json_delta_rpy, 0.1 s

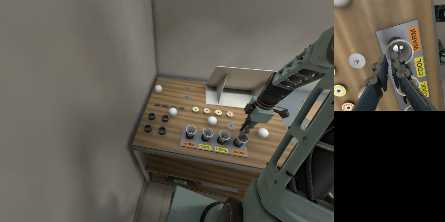R 457 -77 117, -4 0 -100, -99 -15 4, 9. Base. Camera -8 161 693, 61 22 -77, 34 -94 0

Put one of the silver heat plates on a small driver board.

{"arm": {"position": {"x": 19.6, "y": 6.2, "z": -5.7}, "rotation": {"roll": 0.1, "pitch": -0.5, "yaw": 0.0}, "grip": 0.20}}
